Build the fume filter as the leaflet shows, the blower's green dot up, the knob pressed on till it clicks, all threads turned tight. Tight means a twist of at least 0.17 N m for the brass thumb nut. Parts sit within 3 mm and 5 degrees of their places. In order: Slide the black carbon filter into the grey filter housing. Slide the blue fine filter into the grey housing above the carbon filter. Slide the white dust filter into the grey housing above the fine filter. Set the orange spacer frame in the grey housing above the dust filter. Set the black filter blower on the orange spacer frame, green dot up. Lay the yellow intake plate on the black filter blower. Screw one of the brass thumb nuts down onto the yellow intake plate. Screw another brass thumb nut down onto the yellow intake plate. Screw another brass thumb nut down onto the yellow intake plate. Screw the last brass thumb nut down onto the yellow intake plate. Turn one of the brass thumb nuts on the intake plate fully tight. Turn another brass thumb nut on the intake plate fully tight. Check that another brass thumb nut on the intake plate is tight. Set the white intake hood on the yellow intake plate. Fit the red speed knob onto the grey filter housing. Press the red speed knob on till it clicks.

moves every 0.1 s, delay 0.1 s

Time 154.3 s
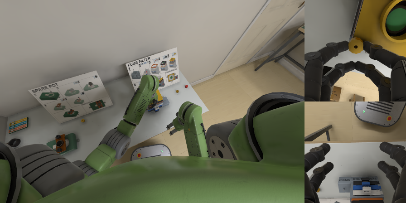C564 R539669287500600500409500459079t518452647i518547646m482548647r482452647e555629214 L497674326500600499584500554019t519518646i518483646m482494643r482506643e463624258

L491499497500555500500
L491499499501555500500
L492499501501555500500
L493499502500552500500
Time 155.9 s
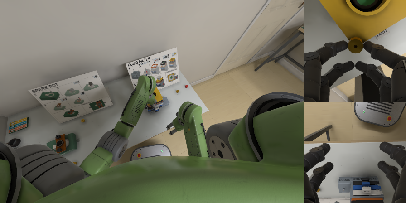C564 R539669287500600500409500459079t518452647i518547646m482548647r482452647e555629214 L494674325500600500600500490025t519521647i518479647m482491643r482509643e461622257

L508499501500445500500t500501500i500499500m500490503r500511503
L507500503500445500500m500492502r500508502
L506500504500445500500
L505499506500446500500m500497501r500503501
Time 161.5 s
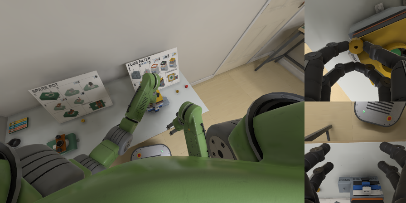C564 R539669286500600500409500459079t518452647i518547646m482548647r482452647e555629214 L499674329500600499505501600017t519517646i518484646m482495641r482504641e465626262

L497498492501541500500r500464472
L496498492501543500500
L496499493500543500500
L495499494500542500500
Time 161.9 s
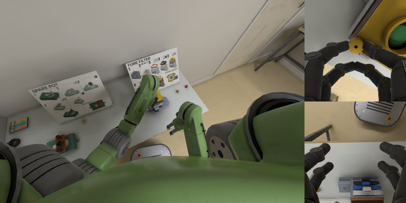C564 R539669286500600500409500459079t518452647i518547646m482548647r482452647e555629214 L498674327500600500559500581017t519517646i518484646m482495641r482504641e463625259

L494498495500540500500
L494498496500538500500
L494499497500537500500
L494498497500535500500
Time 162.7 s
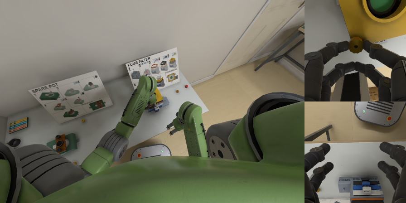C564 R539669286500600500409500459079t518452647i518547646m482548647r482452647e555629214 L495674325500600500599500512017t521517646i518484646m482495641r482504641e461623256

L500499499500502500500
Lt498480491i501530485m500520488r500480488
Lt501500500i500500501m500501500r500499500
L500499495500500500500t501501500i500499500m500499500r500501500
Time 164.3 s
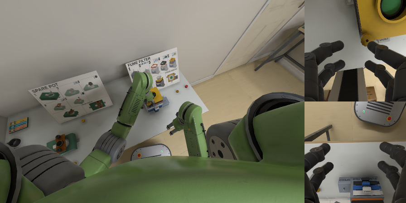C564 R539669287500600500409500459079t518452647i518547646m482548647r482452647e555629214 L488666324500600500597500523037t519527646i518474647m482474646r482525646e459620255

L447508493499475500500
L447511493499475500500
L447512493500475501500
L447512493500475501500
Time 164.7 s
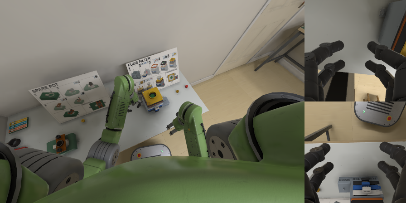C564 R540669287500600500409500459079t518452647i518547646m482548647r482452647e555629214 L467670322501600500583499555037t519527646i518474647m482474646r482526646e453623248

L447512493500475501500
L447512493500475501500
L447512494500474501500
L447513494500474501500
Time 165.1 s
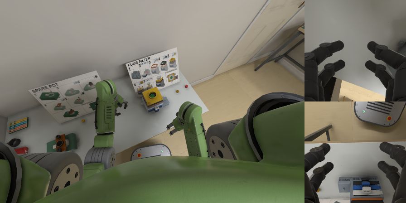C564 R539669287500600500409500459079t518452647i518547646m482548647r482452647e555629214 L444675319501600500558499581037t519527646i518474647m482474646r482526646e450626244

L447513494500474501500
L446512494500475501500
L446511493499476501500
L447511493499476501500
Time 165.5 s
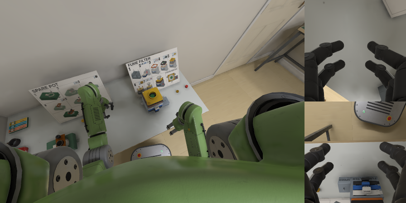C564 R539669287500600500409500459079t518452647i518547646m482548647r482452647e555629214 L422680316501600500524499597037t519527646i518474647m482474646r482526646e447628244

L447511493500477501500
L447511492500477502500
L447510492500478502500
L447510492500478501500
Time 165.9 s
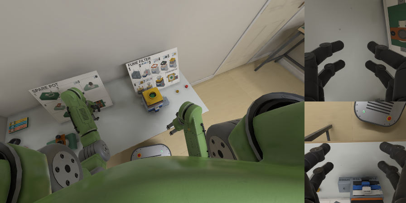C564 R540669287500600500409500459079t518452647i518547646m482548647r482452647e555629214 L400685313501600500490500600037t519527646i518474647m482474646r482526646e441629248

L446509492500478501500
L447510491500479501500
L448512491500480501500
L453515492500482501500
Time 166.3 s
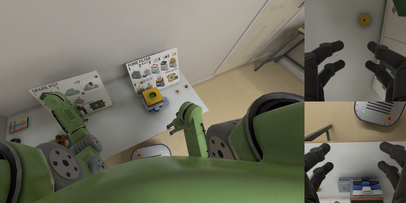C564 R540669287500600500409500459079t518452647i518547646m482548647r482452647e555629214 L377690310501600500460501592037t519527646i518474647m482474646r482526646e432629253

L462518494500485501500
L475520496500490501500
L489519498
L498513500
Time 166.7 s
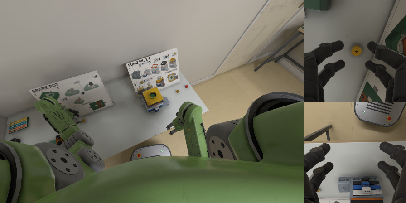C564 R540669287500600500409500459079t518452647i518547646m482548647r482452647e556629214 L363698307501600500444501583037t519527646i518474647m482474646r482526646e422628258

L502505500
L502500500501500501500
hold
hold
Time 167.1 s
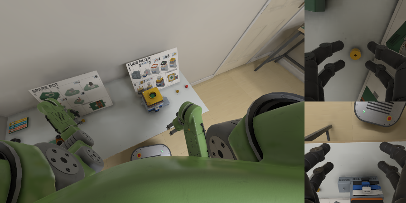C564 R540669287500600500409500459079t518452647i518547646m482548647r482452647e555629214 L363700307500600500443500582037t519527646i518474647m482474646r482526646e421628258

Re500506502 L501502499500496500500e501509500
L501505499500492500500e501509499
L502508498500490500500
L502508499500489501500
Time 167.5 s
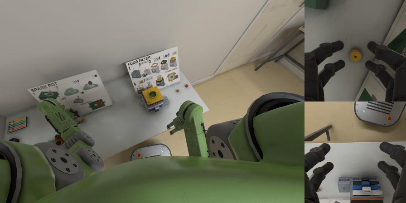C564 R540667287500600501409500459079t518452647i518547646m482548647r482452647e555629215 L363700307500600500438500578037t519527646i518474647m482474646r482526646e422629258

L502512498500491500500
L501513499500494500500
L501515499500497500500
L501513499
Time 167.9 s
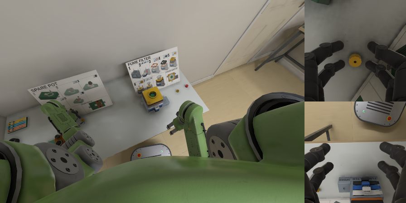C564 R540667287500600500409500459079t518452647i518547646m482548647r482452647e555629215 L364705307500600500429500571037t519527646i518474647m482474646r482526646e421630258

L501508499
hold
hold
hold
hold
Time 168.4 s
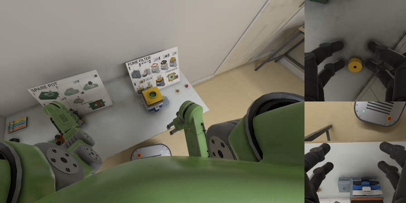C564 R540667287500600500409500459079t518452647i518547646m482548647r482452647e555629215 L364708307500600500429500570037t519527646i518474646m482474646r482526646e421630258

hold
L502500500
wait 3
Lt500495500i500505500m500505500r500495500
Lt500490500i500510500m500509500r500490500
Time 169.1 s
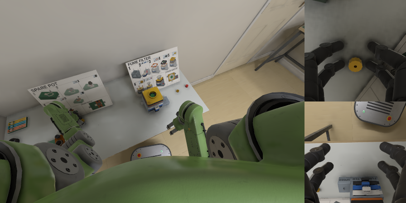C564 R540667287500600500409500459079t518452647i518547646m482548647r482452647e555629215 L364708307500600500429500570037t519527646i518474646m482474646r482526646e421630258

Lt500497499i500505499m500505499r500495499
Lt500493498i500511497m500511497r500489497
Lt500490497i500515495m500515495r500485495
hold
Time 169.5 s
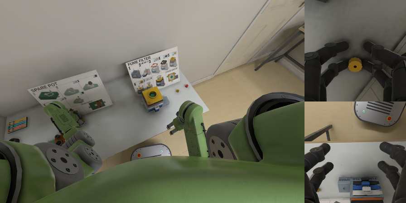C564 R540667287500600500409500459079t518452647i518547646m482548647r482452647e555629215 L364709307500600500429500570017t519518645i518484645m482482645r482519645e421630258

L501495500
L501488499
L501482499i500501500
L500486500
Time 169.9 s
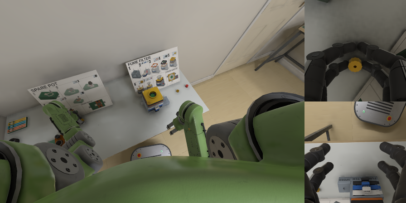C564 R540667287500600500409500459079t518452647i518547646m482548647r482452647e555629215 L364706307500600500429500570000t519510643i518495641m482483646r482518646e422630258

hold
hold
L501499499
L501499499
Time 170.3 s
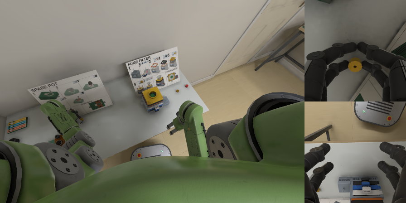C564 R540667287500600500409500459079t518452647i518547646m482548647r482452647e555629215 L364704307500600500429500570000t519510643i518495642m482483646r482518646e422630257

hold
hold
L507496502
L516493506500501500500
L529489511500503500500
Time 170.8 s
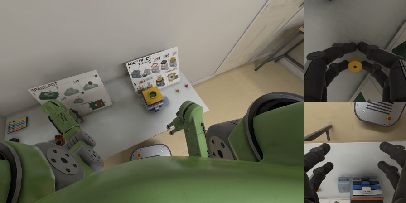C564 R540667287500600500409500459079t518452647i518547646m482548647r482452647e555629215 L366703308500600500429500570000t519510643i518495642m482483646r482518646e423630257

L539484516500504500500
L547481519500504500500
L550480519500504500500
L551481519500504500500
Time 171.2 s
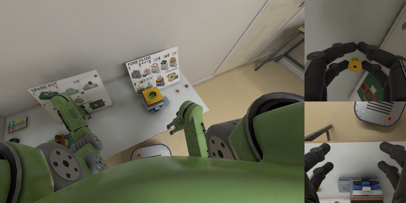C564 R540667287500600500409500459079t518452647i518547646m482548647r482452647e555629215 L382696315500600500433500574000t519510643i518495642m482483646r482518646e431631256

L550480520500504499500
L550480521500505499500
L550481521500505499500
L550481520500505499500
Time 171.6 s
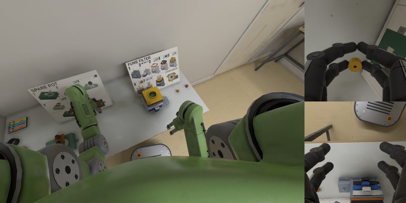C564 R540667287500600500409500459079t518452647i518547646m482548647r482452647e555629215 L401689322499600500437500578000t519510643i518495642m482483646r482518646e438631255

L550481520500505499500
L549481521500505499500
L549481521500506499500
L549481521500506499500
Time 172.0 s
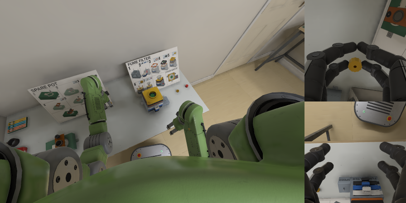C564 R539667287500600500409500459079t518452647i518547646m482548647r482452647e555629215 L424680332499600500444500583000t519510643i518495642m482483646r482518646e443630258

L550481521500506500500
L550482521501507500500
L550484520500508499500
L551484520500508499500
